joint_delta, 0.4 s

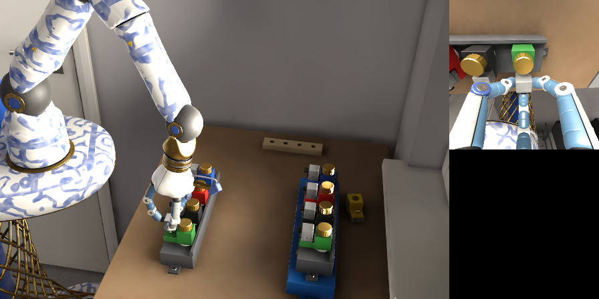R joints 19 30 -15 119 2 42 104, 349 -210 923, -20 0 -98, -74 -66 15, 24, tips 0 -22 146, 18 10 146, -16 8 146. Torso joints 586. Base. Camera 359 -1136 1758, 10 81 -58, 99 -13 0

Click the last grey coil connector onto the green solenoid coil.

R496519500498500488505485t501515493i489487493m505496498 B500500500
